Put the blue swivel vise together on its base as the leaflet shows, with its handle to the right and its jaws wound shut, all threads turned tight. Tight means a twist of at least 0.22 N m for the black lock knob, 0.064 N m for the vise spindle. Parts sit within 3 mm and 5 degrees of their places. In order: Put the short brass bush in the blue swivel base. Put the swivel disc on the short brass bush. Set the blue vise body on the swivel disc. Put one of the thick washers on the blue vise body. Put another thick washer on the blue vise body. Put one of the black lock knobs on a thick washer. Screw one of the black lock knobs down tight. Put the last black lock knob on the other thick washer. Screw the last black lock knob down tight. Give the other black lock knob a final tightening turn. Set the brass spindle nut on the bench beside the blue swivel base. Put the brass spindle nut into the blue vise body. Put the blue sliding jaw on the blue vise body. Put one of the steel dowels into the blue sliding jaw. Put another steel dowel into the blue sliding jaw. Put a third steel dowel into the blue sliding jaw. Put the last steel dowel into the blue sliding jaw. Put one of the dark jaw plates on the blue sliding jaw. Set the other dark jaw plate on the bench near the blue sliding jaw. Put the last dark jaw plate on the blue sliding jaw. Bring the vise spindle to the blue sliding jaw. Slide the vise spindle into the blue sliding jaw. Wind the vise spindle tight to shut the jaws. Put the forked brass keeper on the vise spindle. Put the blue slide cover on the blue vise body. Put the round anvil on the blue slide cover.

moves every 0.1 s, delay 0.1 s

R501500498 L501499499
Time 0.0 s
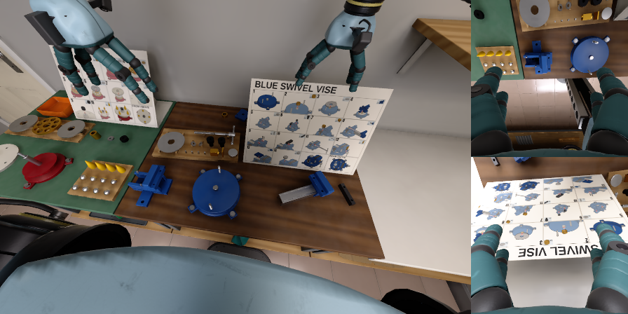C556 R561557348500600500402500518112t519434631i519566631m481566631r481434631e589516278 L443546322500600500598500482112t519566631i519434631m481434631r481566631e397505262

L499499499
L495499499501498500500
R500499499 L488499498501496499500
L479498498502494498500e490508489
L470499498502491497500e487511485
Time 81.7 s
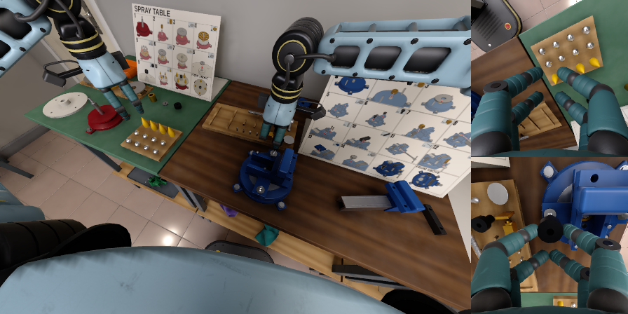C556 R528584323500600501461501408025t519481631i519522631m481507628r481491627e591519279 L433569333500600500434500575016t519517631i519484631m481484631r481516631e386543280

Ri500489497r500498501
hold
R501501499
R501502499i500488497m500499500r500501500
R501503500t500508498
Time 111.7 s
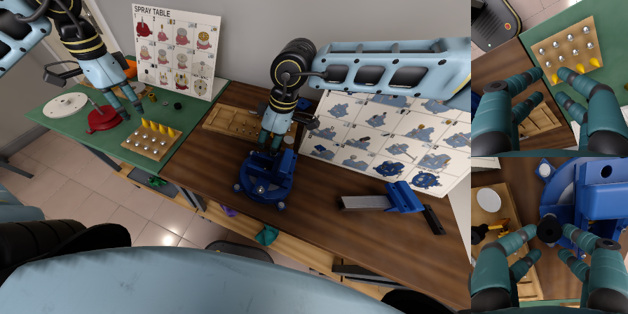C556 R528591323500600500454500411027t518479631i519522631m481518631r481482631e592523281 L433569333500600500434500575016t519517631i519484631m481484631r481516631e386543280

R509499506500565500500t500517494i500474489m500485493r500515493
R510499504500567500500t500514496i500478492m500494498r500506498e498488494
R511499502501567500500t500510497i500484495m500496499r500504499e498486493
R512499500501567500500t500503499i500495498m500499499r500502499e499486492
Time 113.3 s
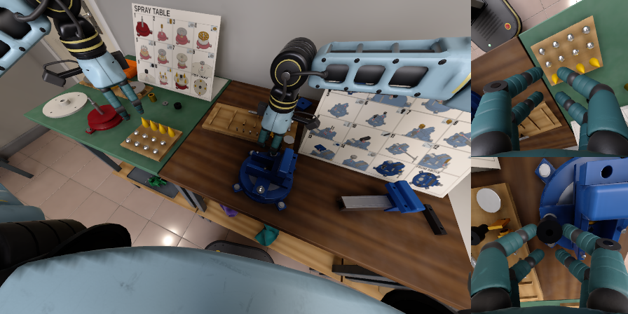C556 R528591323500600500454500411026t519479631i519521631m481513629r481488629e592523281 L433568333500600500434500575016t519517631i519484631m481484631r481516631e386543280

R509499506501565500500t500510497i500482494m500493498r500507498
R511499504501567500500t500508498i500486496m500496500r500503500
R511499502501567500500t500505499i500490498m500498500r500502500e499487494
R511499500500566500500t500502499i500496499m500499499r500501499e499486493
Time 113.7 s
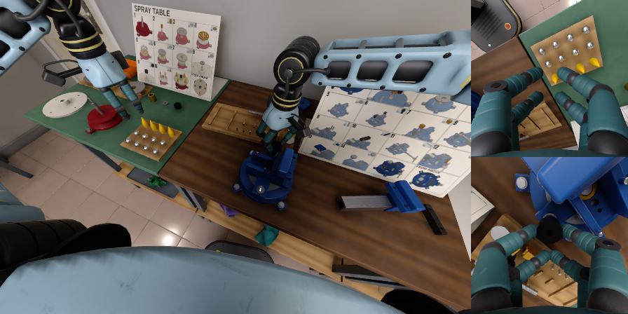C556 R531591325500600501406500465025t519480630i519521631m481507628r481494628e591520280 L433568333500600500434500575016t519517631i519484631m481484631r481516631e386543280

R511499498500559500500t500499500i500501500m500501499r500500499e498487493
R504499498500520500500t500497500i500503500m500503499r500497499
R497500499500476500500t500497500i500503500
R492500500500446500500m500502500
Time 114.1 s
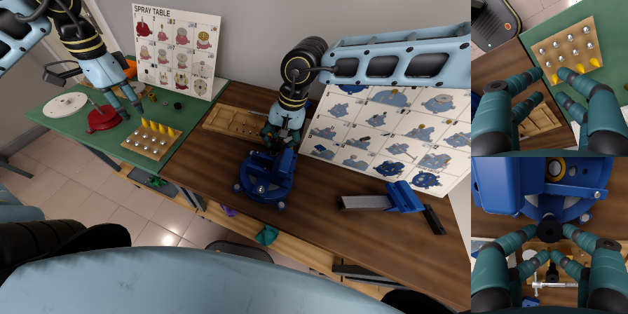C556 R534591326500600501404500529029t519478631i519523631m481508628r481493628e591516278 L433568333500600500434500575016t519517631i519484631m481484631r481516631e386543280

R490500498500436500500t500501500i500500499m500508502r500491502
R490499496500434500500t500501501i500499500m500511503r500489503
R491499493500433500500t500504500i500495500m500508503r500491503
R493500492500433500500t500504500m500505502
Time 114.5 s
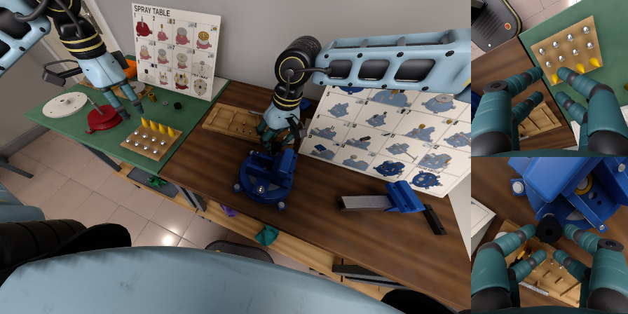C556 R531591325500600500409500458031t519477631i519524631m481514629r481486629e591521280 L433568333500600500434500575016t519517631i519484631m481484631r481516631e386543280

R495500492500441500500t500504499i500495499m500497500r500503500e502507503
R499500496500480500500t500511496i500483494m500483494r500517494
R503500502500524500500t500518492i500472487m500473487r500527487
R506500505500554500500t500517493i500474488m500478489r500522489
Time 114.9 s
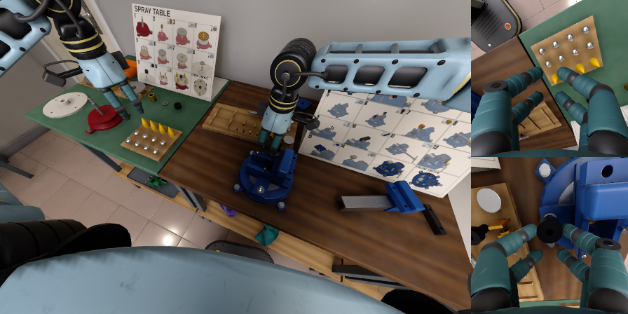C556 R528591323500600500454500411026t519479631i519521631m481515630r481486629e592523281 L433569333500600500434500575016t519517631i519484631m481484631r481516631e386543280

R509499505500565500500t500515495i500477490m500489495r500511495
R510499504501567500500t500512497i500481493m500493498r500506498
R511499502501567500500t500509498i500486496m500496499r500504499
R512499500501566500500t500503499i500495499m500498499r500502499e499486492
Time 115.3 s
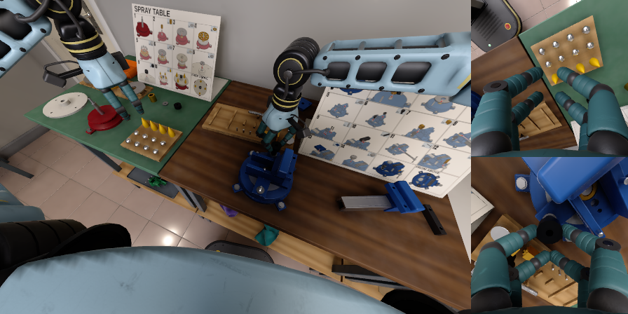C556 R530591325500600500411500455024t518480630i519520630m481506626r481495626e591521280 L433569333500600500434500575016t519517631i519484631m481484631r481516631e386543279

R511499498500559500500t500499499i500501500m500501499r500500499
R504499499500520500500t500497499i500503499m500503499r500498499
R497500499500476500500r500498499
R492500500500446500500t500498500i500501500r500498500
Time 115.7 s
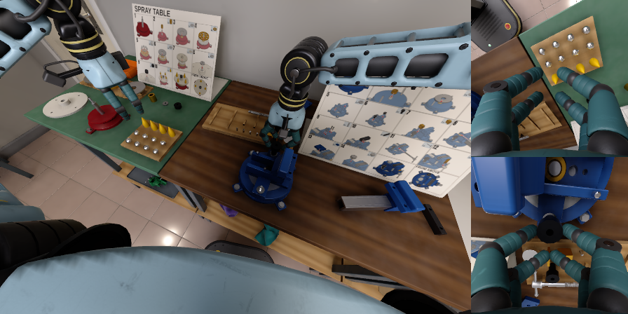C556 R534591326500600500404500529028t518478630i519523631m481508627r481493626e591517278 L433568333500600500434500575016t519517631i519484631m481484631r481516631e386543280

R490500498500436500500i500499500
R490500496500434500500t500502500m500505501r500494501
R491499493500433500500t500502502i500496501m500510505r500489505
R493500491500433500500
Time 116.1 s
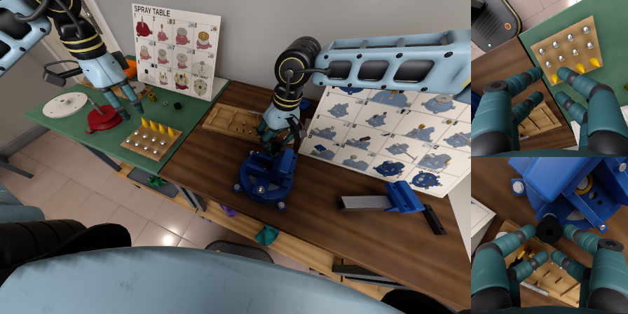C556 R531591325500600501409500458030t518477630i519523630m481510626r481491626e591521280 L433569333500600500434500575016t519517631i519484631m481484631r481516631e386543280

R495500491500441500500t500499500i500499500m500506503r500494503
R499500497500480500500t500508497i500486495m500488496r500512496e499501501
R503500502500524500500t500517493i500473488m500474488r500526488
R506499506500554500500t500519492i500471486m500473486r500527486
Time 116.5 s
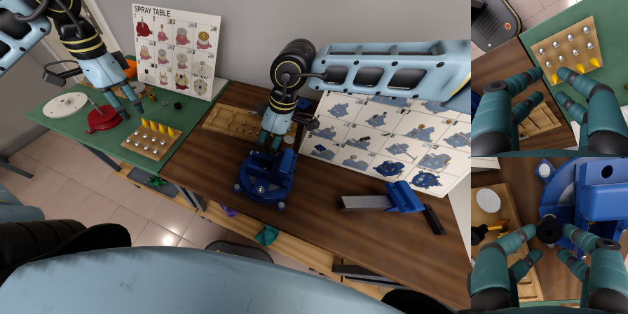C556 R528591323500600500454500411028t518478631i519522631m481516630r481484630e592524281 L433568333500600500434500575016t519517631i519484631m481484631r481516631e386543280

R509499506500565500500t500519493i500471487m500482491r500518491
R511499504500567500500t500516495i500475490m500488495r500512495
R512498502501567500500t500511497i500482494m500492497r500508497
R512498500501566500500t500503499i500493498m500497498r500503498e499486492
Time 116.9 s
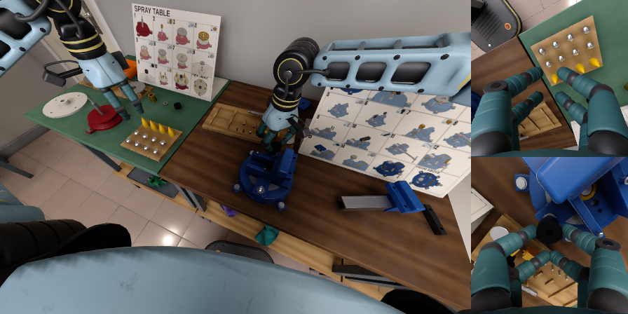C556 R531591325500600500407500464025t518480630i519521631m481505627r481495626e591521280 L433569333500600500434500575016t519517631i519484631m481484631r481516631e386543280

R510499498500559500500t500499500i500501500m500501499r500499499
R504499498500520500500t500497499i500502499m500503499r500497499
R497499499500476500500t500498500
R492500500500446500500
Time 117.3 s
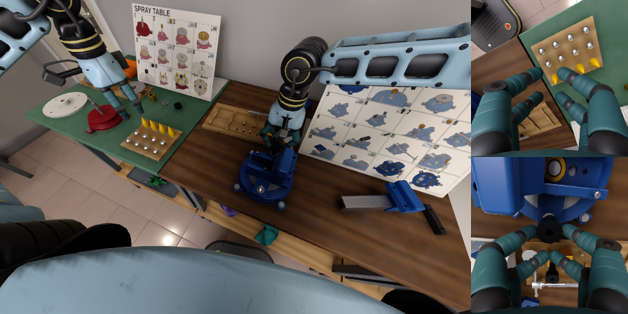C556 R534591326500600500404500529029t518478630i519523631m481507627r481493627e591517278 L433568333500600500434500575016t519517631i519484631m481484631r481516631e387543280

R490500498500436500500
R490500496500434500500t500502500i500499500m500507502r500493502
R491500493500433500500m500509503r500491503
R493500491500433500500t500501501i500500501m500509503r500491503
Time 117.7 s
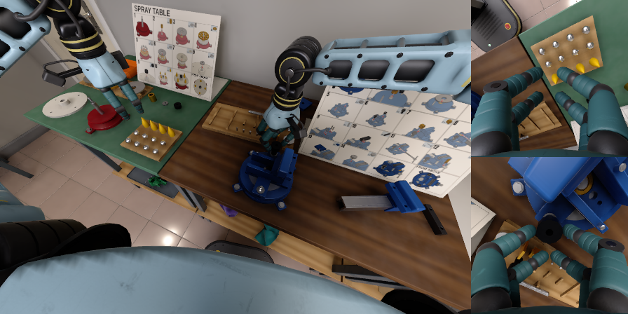C556 R531591325500600500409500458030t518477630i519523630m481510626r481490626e591521280 L433568333500600500434500575016t519517631i519484631m481484631r481516631e387543280

R495499491500437500500m500506502r500494502e502507503
R497499493500457500500
R499500496500479500500
R500500498m500501500
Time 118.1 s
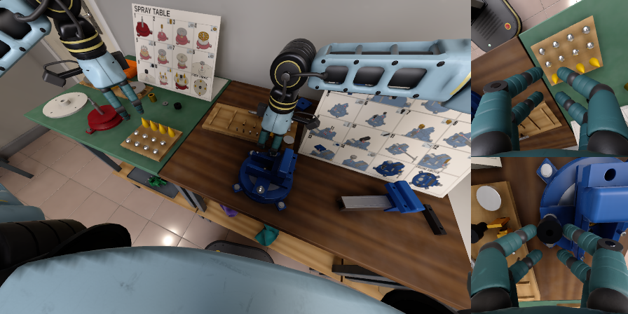C556 R528591323500600500462500407030t518477631i519523631m481518629r481482629e592524281 L433569333500600500434500575016t519517631i519484631m481484631r481516631e386543280

Rt500500499
hold
R501499499500504501500t501503500i500496500m500500502r500499502
R502499502500523500500t500510497i500485495m500489497r500511497
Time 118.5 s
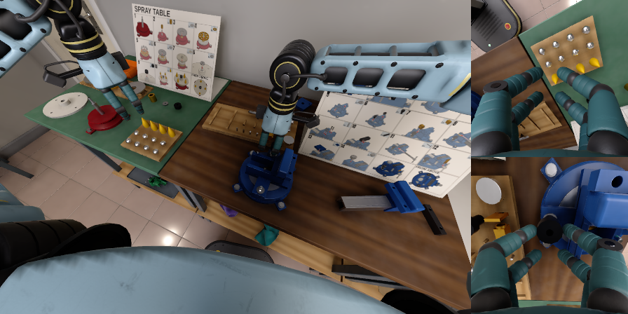C556 R528591323500600500467500405030t518477630i519524631m481519629r481481629e592524282 L433569333500600500434500575016t519517631i519484631m481484631r481516631e386543280

R505500505500546500500t500519493i500471487m500474489r500525489
R507500506500561500500t500525488i500463479m500467480r500534480
R509499506501565500500t500521491i500468484m500479488r500521488
R510499504501566500500t501519493i500472487m500487494r500513494
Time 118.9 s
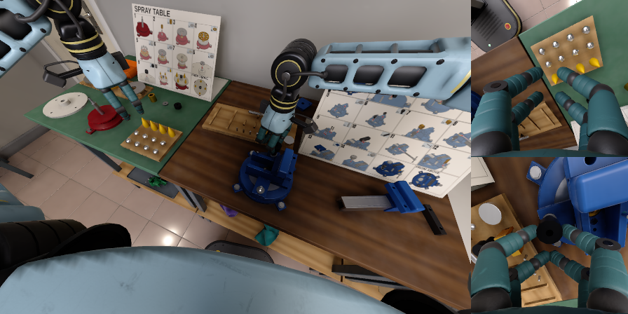C556 R529592324500600500429500430024t518480630i519520630m481505625r481495625e592523281 L433569333500600500434500575016t519517631i519484631m481484631r481516631e386543279

R511499502500567500500t500513496i500480493m500492497r500508497e498487494
R512499500500567500500t500504499i500493498m500497499r500503499
R510499498500559500500t500499500i500501500m500501499r500499499
R504499498500520500500t500497500i500503500m500502499r500497499
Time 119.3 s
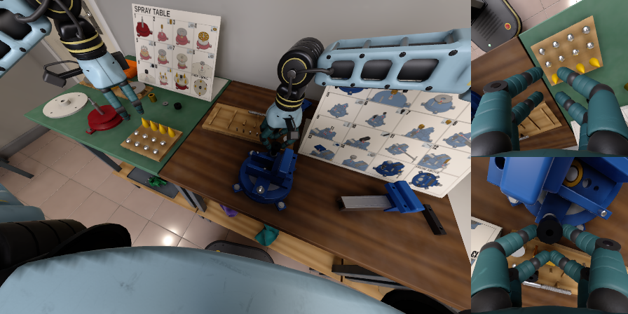C556 R533591326500600500400500506025t518480630i519521631m481506626r481494626e591519279 L433569333500600500434500575016t519517631i519484631m481484631r481516631e386543280

R497499499500476500500m500502499r500498499
R492499499500446500500
R490499498500435500500
R490499496500434500500
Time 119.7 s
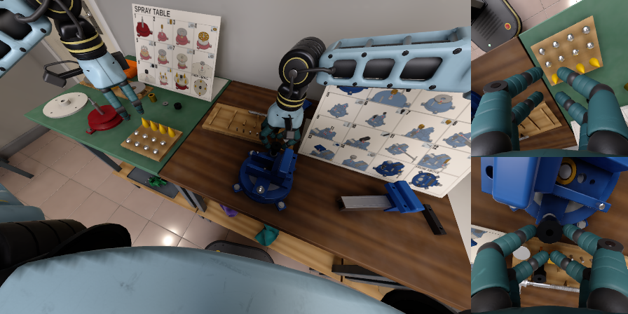C556 R533591326500600500400500499030t518477630i519524631m481508626r481492625e591519279 L433569333500600500434500575016t519517631i519484631m481484631r481516631e386543280

R491499494501434500500t500502500i500499500m500507502r500494502
R492499492500434500500t500501500m500509503r500491503
R494499490500437500500e502507502
R497499492500456500500
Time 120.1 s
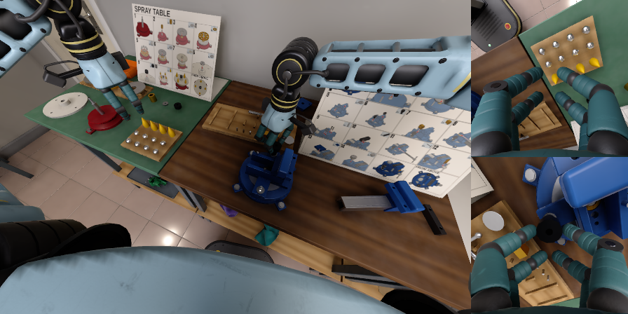C556 R529591324500600500434500425029t518478630i519523631m481512627r481488627e592523281 L433569333500600500434500575016t519517631i519484631m481484631r481516631e386543280

hold
hold
R501500499
hold
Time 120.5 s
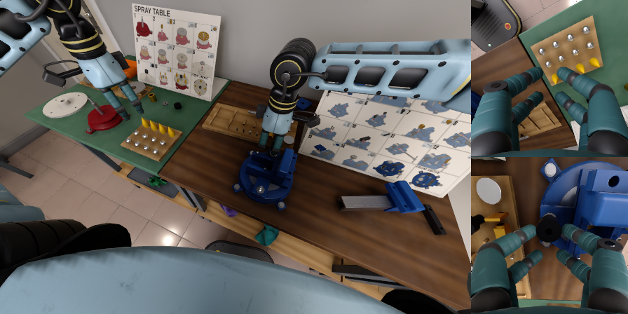C556 R528591322500600500467500405029t518477630i519523631m481517628r481483628e592524281 L433568333500600500434500575016t519517631i519484631m481484631r481516631e386543280

R501498499t500496500i500504500m500506501r500494501
R501491499t500495501i500505500m500508502r500492502
R501483502t500495501m500509502r500491502
R505480514m500507502
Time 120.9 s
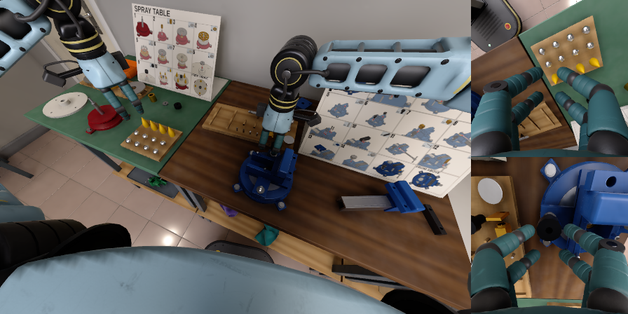C556 R528589323500600500467500406036t518474631i519526631m481522630r481478629e592524281 L433569333500600500434500575016t519517631i519484631m481484631r481516631e386543280

R509482528500501500500r500496501
R512491541500503500500
R515501549500503500500r500498501
R516507552501503500500m500501500
